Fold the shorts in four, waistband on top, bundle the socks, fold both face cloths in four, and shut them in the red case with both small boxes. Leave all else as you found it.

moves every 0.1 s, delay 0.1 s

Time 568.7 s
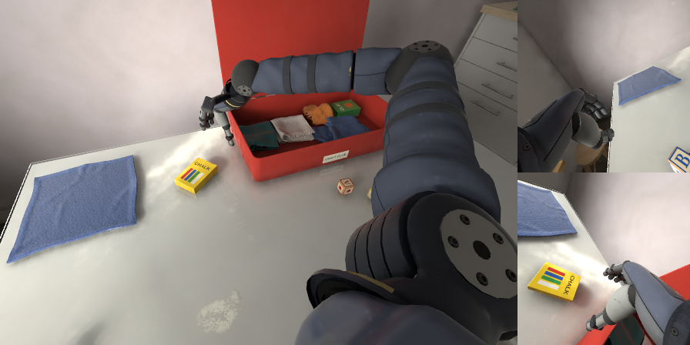C546 R469608387497600502422497563092t515493624i521600625m504600625r487601622l472600604e565545345 L381605256489587547549546426030t515475624i521431625m504430625r487431622l472428609e393557136 E455546

R478511483499493499500
R480514483499494499500
R482517484499495499500
R485519485499496499500
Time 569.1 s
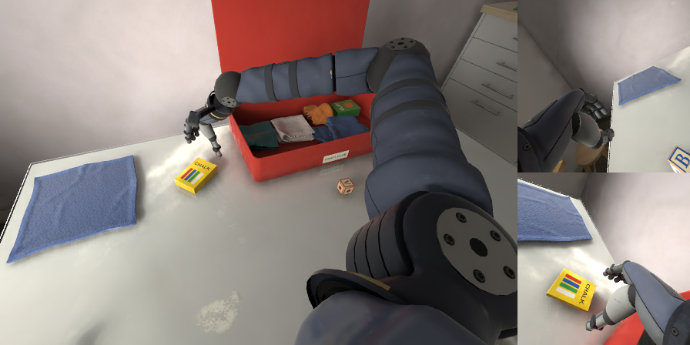C546 R460613380499600501417499555092t515493624i521600625m504600625r487601622l472600604e557545348 L381605256489587547549546426030t515475624i521431625m504430625r487431622l472428609e393557136 E455546

R487520488499497500500
R490518490500498500500
R492515493500498500500
R494512494e490501502
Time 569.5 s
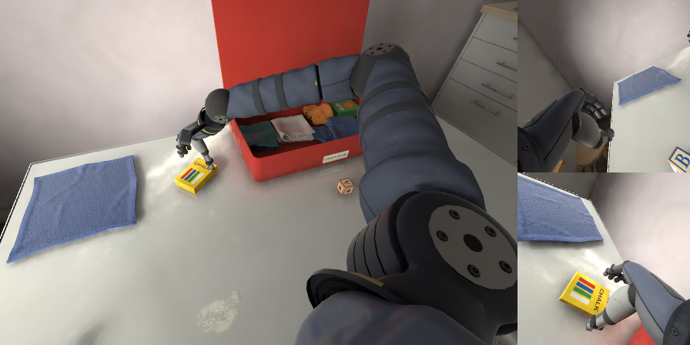C546 R455620375500600500414500552092t515493624i521600625m504600625r487601622l472600604e551547349 L381605256489587547549546426030t515475624i521431625m504430625r487431622l472428609e393557136 E455546

R496508496500499500500
R499504498
hold
R500500500
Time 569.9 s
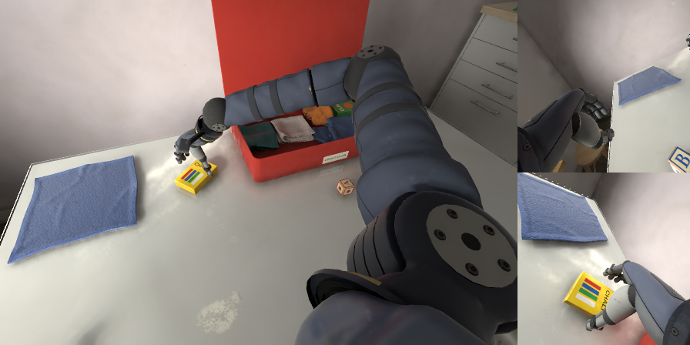C546 R453625373500600500414500550092t515493624i521600625m504600625r487601622l472600604e549548350 L381606256489587548549546426030t515475624i521431625m504430625r487431622l472428609e393557136 E455546

hold
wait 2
R500502500t500501500i500499500m500499500r500499500l500499501 L500500500
R500506500
R500511500
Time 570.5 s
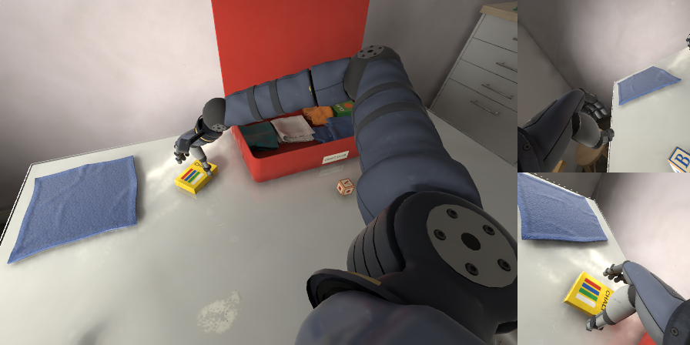C546 R453625373500600500414500550092t515493624i521600625m504600625r487601622l472601604e549548350 L381606256489587548549546426030t515475624i521431625m504430625r487431622l472428609e393557136 E455546

R500513501
R500514501
R499514500
R499512500
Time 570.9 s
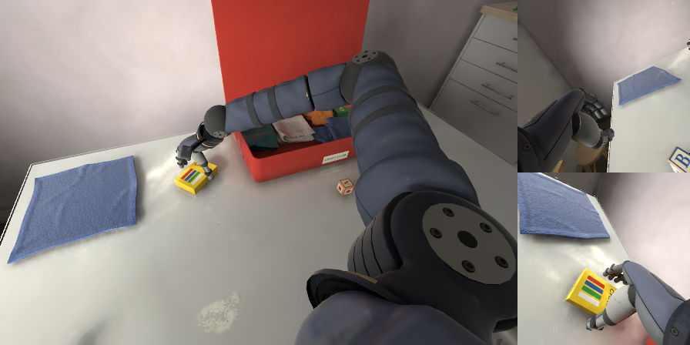C546 R453630374500600500414500550090t516494624i521599625m504599625r487600622l472598606e547550350 L381606256489587547549546426030t515475624i521431625m504430625r487431622l472428609e393557136 E455546

R500508500
R500504500
hold
hold
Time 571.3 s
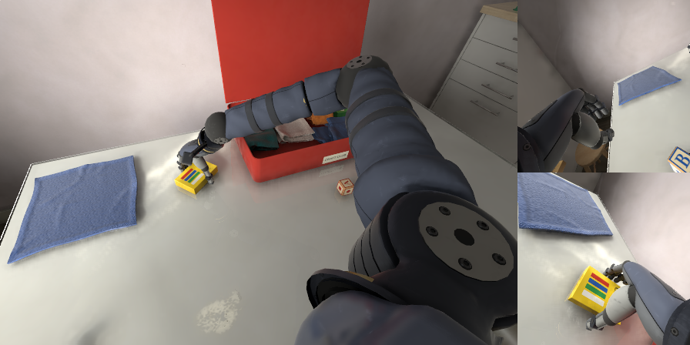C546 R453634374500600500414500550090t516494624i521599625m504599625r487600622l472598606e546552351 L381606256489587547549546426030t515475624i521431625m504430625r487431622l472428609e393557136 E455546

hold
Rt499505500i500495500m500495500r500496500l500496502
hold
Rt500505500i500496500m500495500r500496500l500496502
Rt500504500i500496500m500495500r500496500l500497501
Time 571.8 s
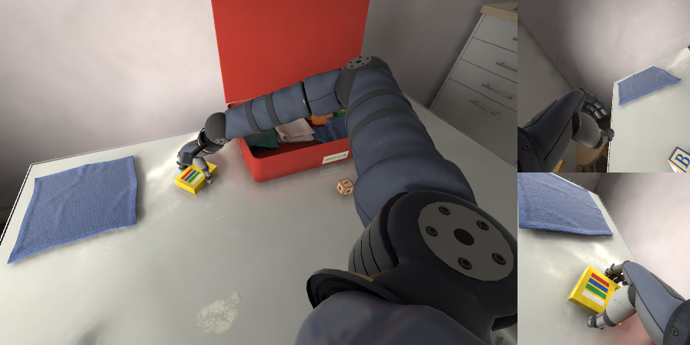C546 R453634374500600500414500550081t515499624i521594625m504595625r487596622l472595607e546552351 L381606256489587548549546426030t515475624i521431625m504430625r487431622l472428609e393557136 E455546

Rt500502500i500499500m500499500r500495500
Rt500507500i500496500m500498500
Rt500512500i500494500m500496500
Rt501515500i500492500m500495500
Rr500494500l500496501
Rt500514500i500491500m500494500r500492500l500494501
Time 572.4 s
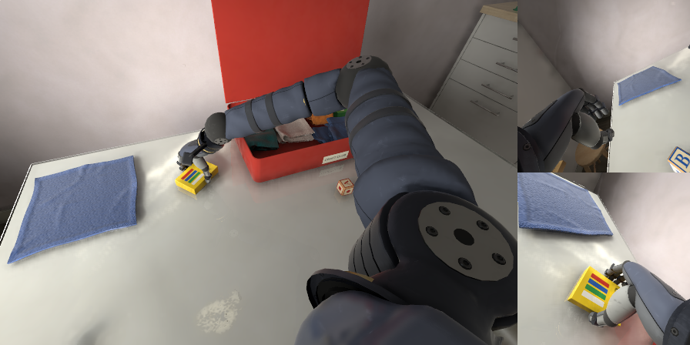C546 R453634374500600500414500550071t515505624i521591625m504591625r488592622l472592608e546552351 L381606256489587548549546426030t515475624i521431625m504430625r487431622l472428609e393557136 E455546

Rr500498500
Rt500515500r500499500
Rr500499500
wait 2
R500496500500499500500
R500492500
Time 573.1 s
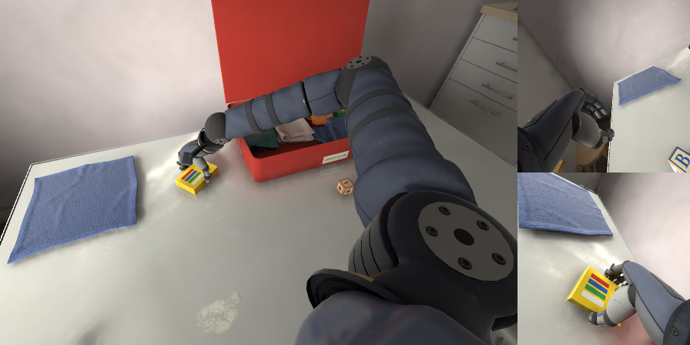C546 R453634374500600500414500550070t516505625i521590625m504590625r487590622l472586609e546552351 L381606256489587547549546426030t515475624i521431625m504430625r487431622l472428609e393557136 E455546

R500487500500499500500
R501483500500498500500
R501478501500498500500
R502476501500497500500t499515500e507488498
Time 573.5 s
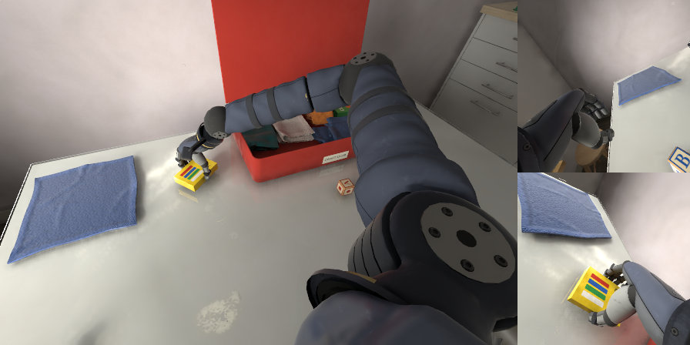C546 R453629374500600500412500548070t516505625i521590625m504590625r487590622l472586609e548550350 L381606256489587547549546426030t515475624i521431625m504430625r487431622l472428609e393557136 E455546

R504474501499496500500e508489498
R506473501499494500500e512490497
R510471503500491500500e516492496
R516472505500489500500e519495495
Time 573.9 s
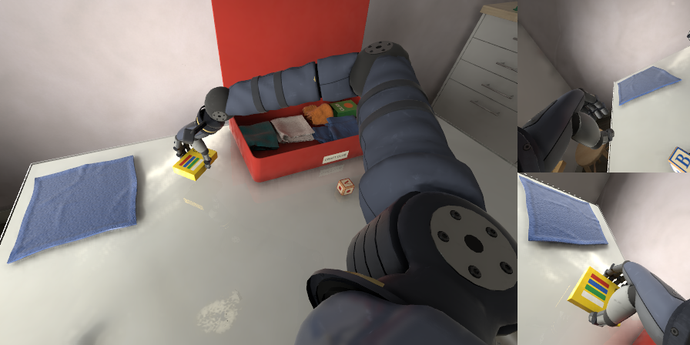C546 R455619374500600499410500543070t515505625i521589625m504590625r487590622l472586609e552546349 L381606256489587548549546426030t515475624i521431625m504430625r487431622l472428609e393557136 E455546

R520473507500489500500
R524477508500489500500
R525482508500488500500
R526488507500488500500
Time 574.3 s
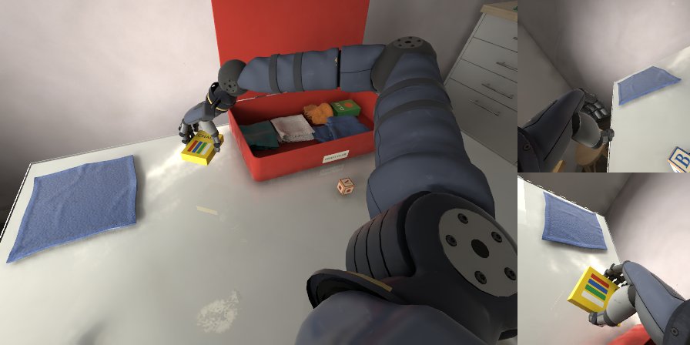C546 R461608376500600500405500530070t515505625i521589625m504590625r487590622l472586609e560544347 L381605256489587547549546426030t515475624i521431625m504430625r487431622l472428609e393557136 E455546

R526493508500489500500
R527496508500490500500
R529497508500491500500
R530497509500491500500
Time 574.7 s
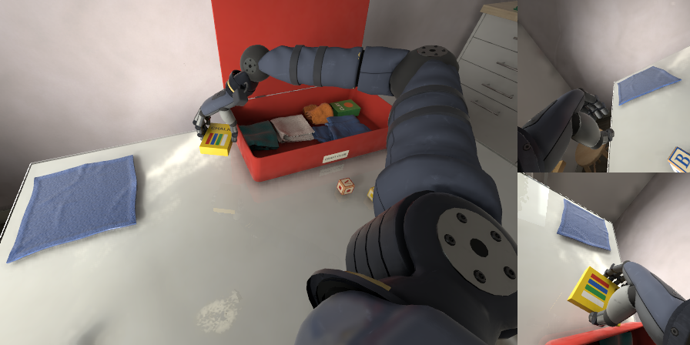C546 R474603380500600500401500512070t515505625i521589625m504590625r487590622l472586609e568547344 L381605256489587548549546426030t515475624i521431625m504430625r487431622l472428609e393557136 E455546

R531498509500491500500
R532498509500491500500
R532498509500490500500
R532498509500490499500
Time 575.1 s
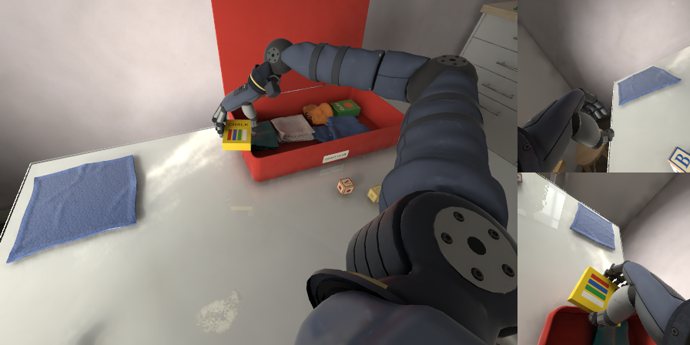C546 R485603383500600500400500500070t515505625i521589625m504590625r487590622l472586609e575549341 L381605256489587548549546426030t515475624i521431625m504430625r487431622l472428609e393557136 E455546

R532499509500491499500
R531499510500492500500e506499496
R531500510500493500500
R530501509500494500500
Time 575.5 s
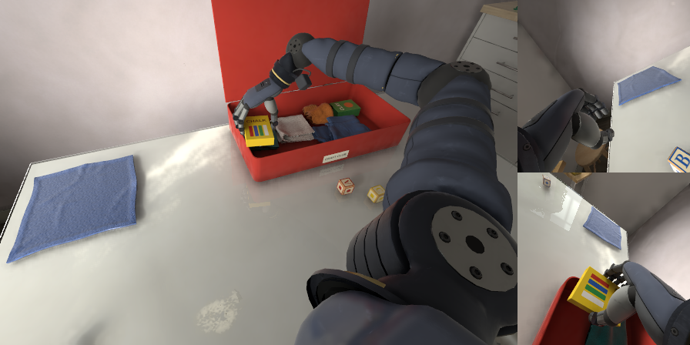C546 R499602387500600500401500487070t515505625i521589625m504590625r487590622l472586609e579550339 L381605256489587548549546426030t515475624i521431625m504430625r487431622l472428609e393557136 E455546

R530503509500495500500
R530503510500495500500
R530503510500495499500
R529504510500495499500
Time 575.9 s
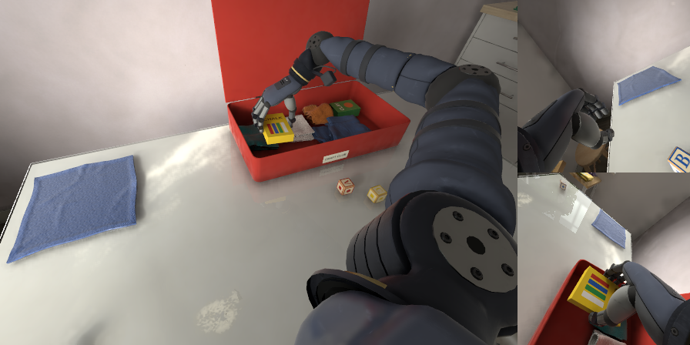C546 R514603392499600500403499477070t515505625i521589625m504590625r487590622l472586609e582551337 L381605256489587547549546426030t515475624i521431625m504430625r487431622l472428609e393557136 E455546

R526504509500495500500
R523504508500496500500
R519503506500497499500
R516503505500497499500
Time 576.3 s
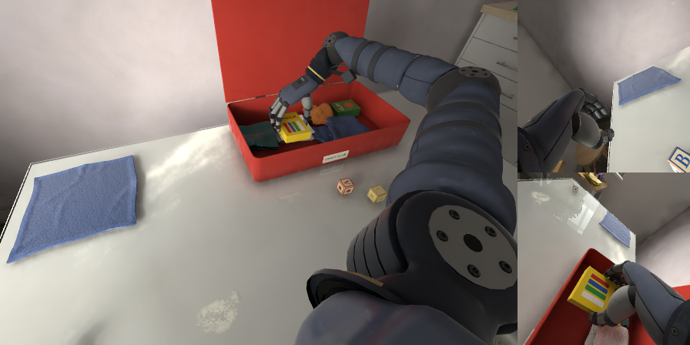C546 R525605396499600500405499470070t515505625i521589625m504590625r487590622l472586609e582552337 L381605256489587547549546426030t515475624i521431625m504430625r487431622l472428609e393557136 E455546

R512502504
R508501503500499500500
R504500501
R501500500
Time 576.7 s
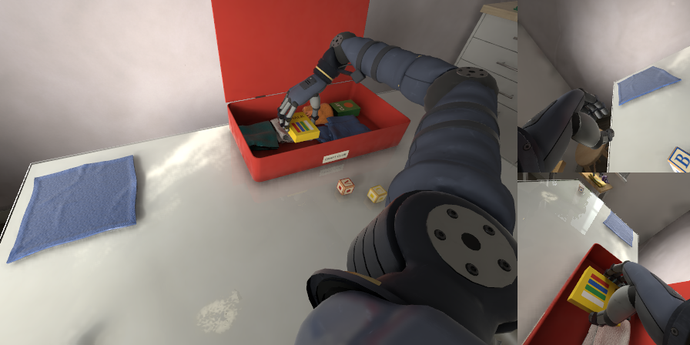C546 R530606398500600500405500467070t515505625i521589625m504590625r487590622l472586609e581552337 L381605256489587547549546426030t515475624i521431625m504430625r487431622l472428609e393557136 E455546

hold
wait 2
R500502499
R501504498
R501507498
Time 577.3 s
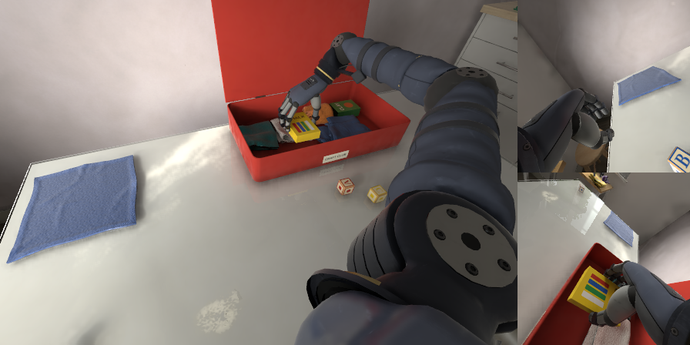C546 R531607398500600500406500467070t515505625i521589625m504590625r487590622l472586609e581552337 L381605256489587547549546426030t515475624i521431625m504430625r487431622l472428609e393557136 E455546

R501510497
R501513497
R502516497
R501518498
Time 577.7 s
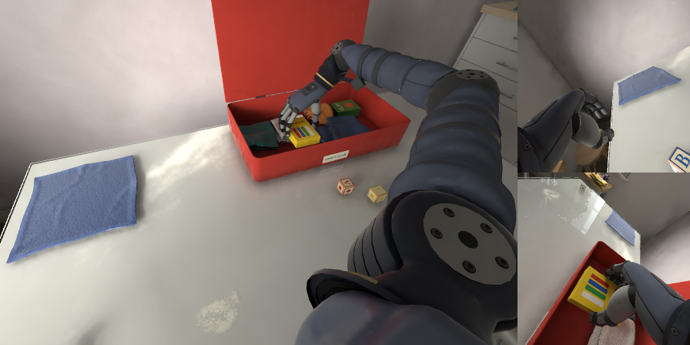C546 R531611397500600500405500467070t515505625i521589625m504590625r487590622l472586609e582553337 L381605256489587547549546426030t515475624i521431625m504430625r487431622l472428609e393557136 E455546

R501521498
R500522499
R500522500
R500519500
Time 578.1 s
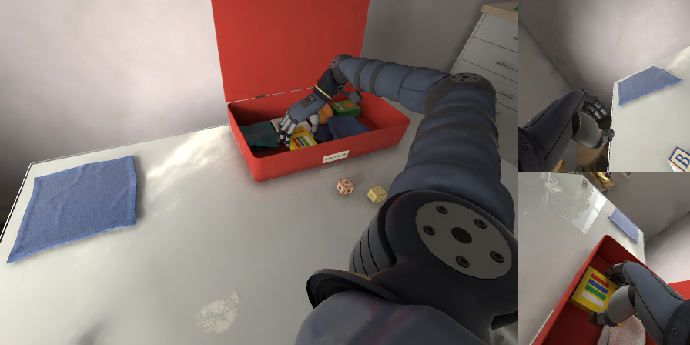C546 R531620396500600500406500467070t515505625i521589625m504590625r487590622l472586609e582554337 L381605256489587547549546426030t515475624i521431625m504430625r487431622l472428609e393557136 E455546

R500517499e497500503
R500514499e497499502
R500511500
R500508500
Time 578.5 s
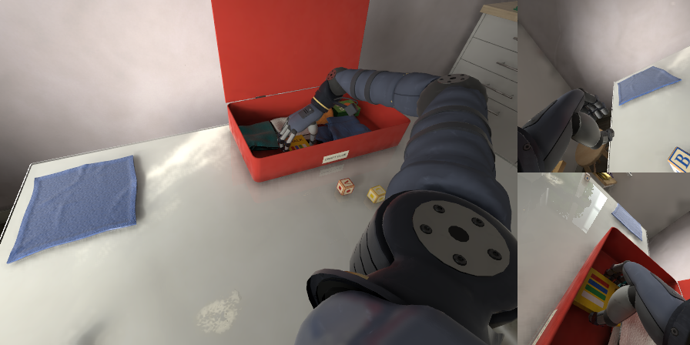C546 R531628396500600500406500467070t515505625i521589625m504590625r487590622l472586609e580555338 L381606256489587547549546426030t515475624i521431625m504430625r487431622l472428609e393557136 E455546

R500506500
hold
hold
hold
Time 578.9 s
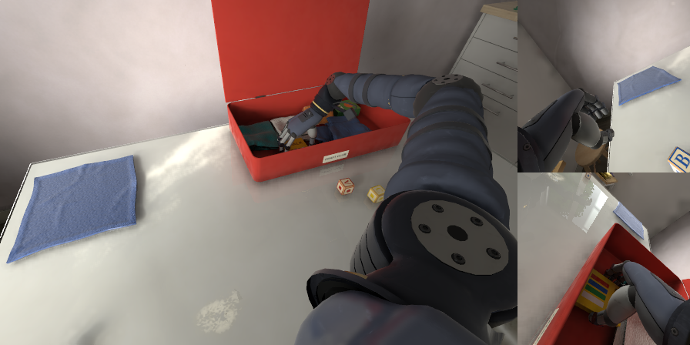C546 R531630396500600500406500467070t515505625i521589625m504590625r487590622l472586609e579555339 L381605256489587547549546426030t515475624i521431625m504430625r487431622l472428609e393557136 E455546

hold
R500500500
R500501500
R500502500
R500503499
R500503499
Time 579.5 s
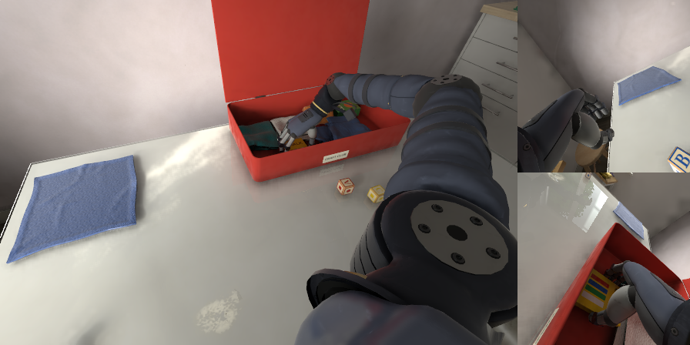C546 R531631396500600500406500467070t515505625i521589625m504590625r487590622l472586609e579556339 L381605256489587547549546426030t515475624i521431625m504430625r487431622l472428609e393557136 E455546

R500503500
R499502500501500500500
R499502500
R500502500
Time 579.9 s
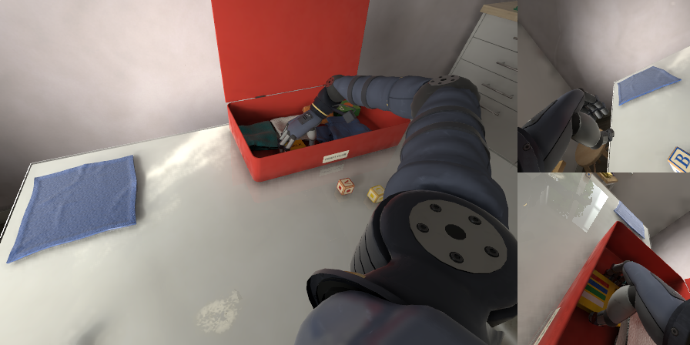C546 R531632396500600500406500467070t515505625i521589625m504590625r487590622l472586609e579556339 L381605256489587547549546426030t515475624i521431625m504430625r487431622l472428609e393557136 E455546

R500503500
R500504500
R500500500
hold
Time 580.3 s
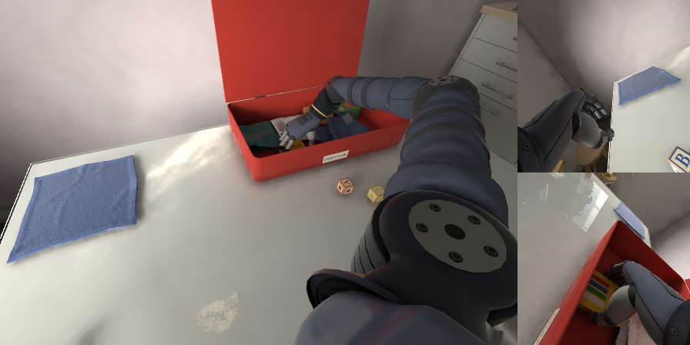C546 R531633396500600501405500467070t515505625i521589625m504590625r487590622l472586609e578556340 L381605256489587548549546426030t515475624i521431625m504430625r487431622l472428609e393557136 E455546

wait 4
Rt499514499i499492500r501498500
Rt500507500i500496500m500498500r501499500
Rt500499500i501500500m500501500r500501500
Rt500499500i500502500m500502500r499502500l500502500
Rt500498500i500503500m500503500r499503500l500503500
Rt500497500i500504500m500504500r500504500l500504500
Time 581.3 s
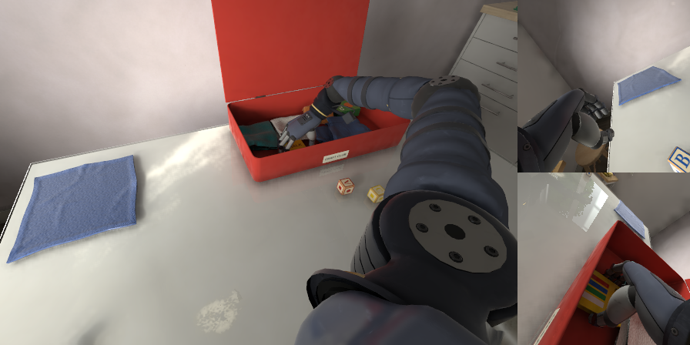C546 R531633396500600501406500467074t515502624i521591625m504591625r487592622l472588609e579556339 L381605256489587548549546426030t515475624i521431625m504430625r487431622l472428609e393557136 E455546

Rt500494500i500506500m500505500r500506500l500508498
Rm500504500l500508497
hold
hold
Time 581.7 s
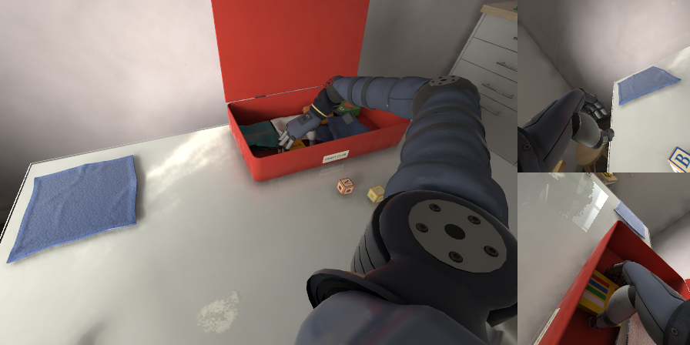C546 R531633396500600500406500467085t515497624i521597625m504597625r487598622l472596607e579556339 L381605256489587547549546426030t515475624i521431625m504430625r487431622l472428609e393557136 E455546

hold
hold
R500496500
R500492500
R500487500
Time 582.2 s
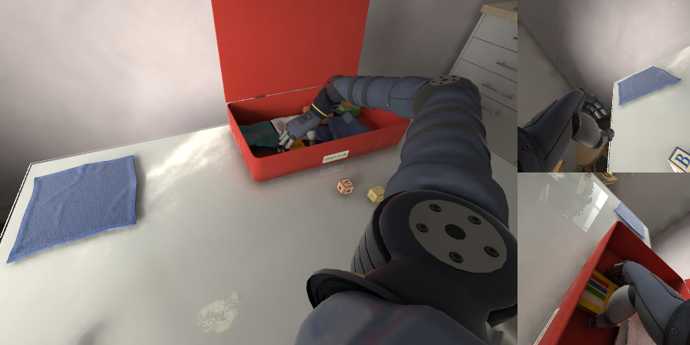C546 R531632396500600500406500467086t515496624i521597625m504597625r487598622l472598606e579556339 L381605256489587547549546426030t515475624i521431625m504430625r487431622l472428609e393557136 E455546

R501483500
R501478501499501500500
R500473501499503500500
R500467502500507500500
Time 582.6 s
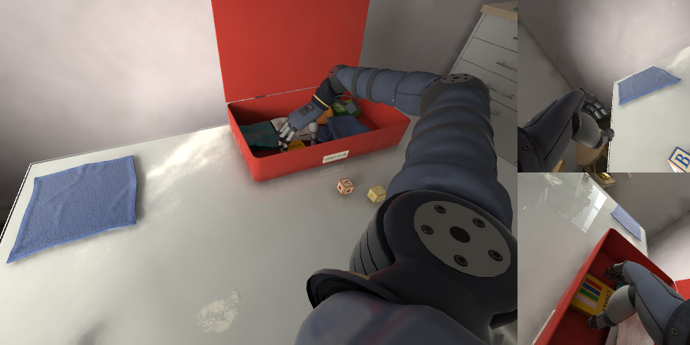C546 R531625396500600500405500468086t515496624i521597625m504597625r487598622l472598606e581555338 L381605256489587547549546426030t515475624i521431625m504430625r487431622l472428609e393557136 E455546

R500463504500511500500t500504500i500495500m500496500r500496500l500497502
R500466504500512500500t500505500i500494500m500495500r500495500l500496502
R501472505500512500500t500505500i500494500m500495500
R501478505500512501500t500505500i500496500m500496500r500495500l500498501
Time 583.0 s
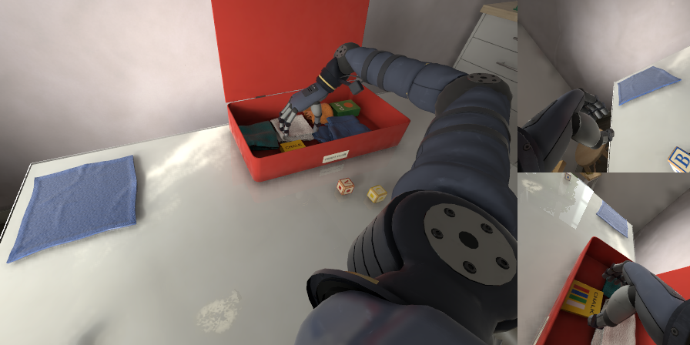C546 R531610398500600500401500483077t515500624i521592625m504593625r487594622l472595607e585553335 L381605256489587548549546426030t515475624i521431625m504430625r487431622l472428609e393557136 E455546

R501482505500513501500i500497500m500499500l500497501
R501485505500513501500i500499500m500498500
R501487505500513501500
R501489504500513502500
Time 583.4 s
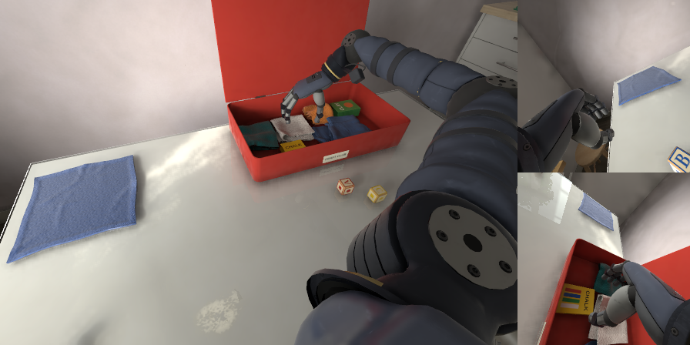C546 R532602400499600500400499502071t515504624i521589625m504590625r487590622l472591608e589553332 L381605256489587548549546426030t515475624i521431625m504430625r487431622l472428609e393557136 E455546

R502490504501513502500
R502490505501513501500
R502491505500513501500
R502492505500513501500
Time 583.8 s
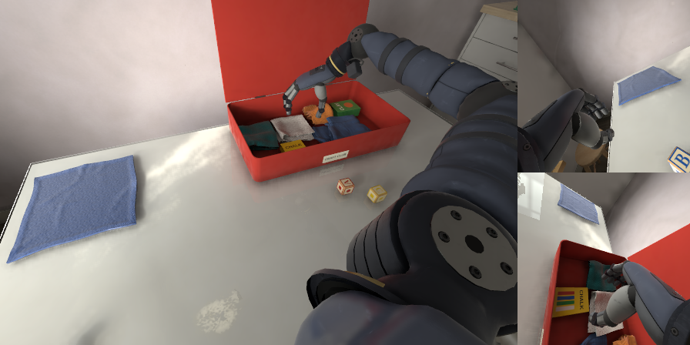C546 R532598402497600501402497521070t515504624i521589625m504590625r487590622l472591608e592553329 L381605256489587548549546426030t515475624i521431625m504430625r487431622l472428609e393557136 E455546

R502492505501513501500
R502492505501513502500
R502492505500513502500t500504500i500495500m500496500r500496500l500496501
R502492505500513501500m500495500r500495500
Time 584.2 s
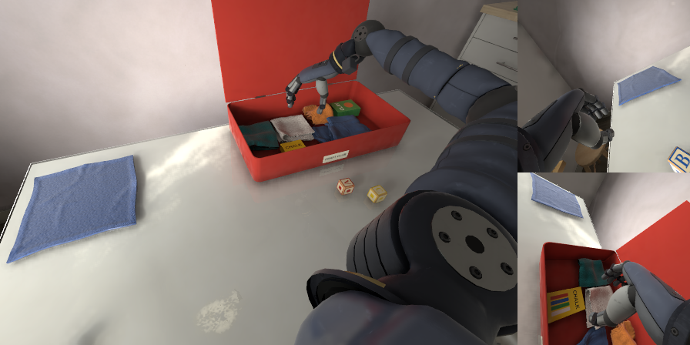C546 R533594404495600503408494540070t515504624i521589625m504589625r487590622l472591608e595554327 L381605256489587548549546426030t515475624i521431625m504430625r487431622l472428609e393557136 E455546

R502492505501513501500t500501500i500499500m500499500
R502492505501513501500t500505500i500497500m500499500
R502492505501512502500t500502500i500499500m500499500
R502492505502512502500t500505500i500496500m500498500
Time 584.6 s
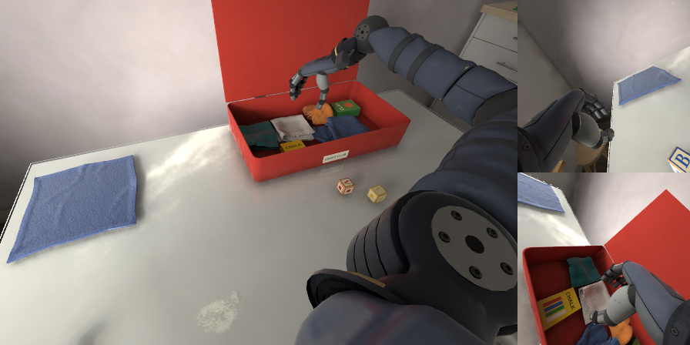C546 R534591406494600504418492556061t515509624i521584625m504586625r487585622l472587609e597554325 L381605256489587547549546426030t515475624i521431625m504430625r487431622l472428609e393557136 E455546

R502492505502513501500t500499500i500501500e502504496
R502492505502513501500t500499500i500501500
R501492505502513501500
R501493505502513501500
